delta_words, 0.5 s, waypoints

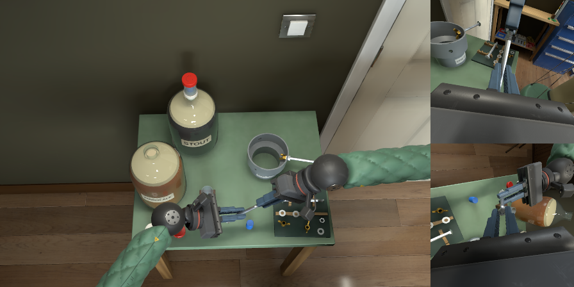R 128 1098 368, -69 71 -13, -71 -70 -8, 13. L 68 1156 355, 92 35 18, 19 0 -98, 8. Base. Camera 1297, 0 90 44, 100 0 0

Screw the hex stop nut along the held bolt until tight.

R left 1 up 1 tipnear 43 cw 43 tipright 8 close 13 L up 1 tipaway 0 close 8 B500500500
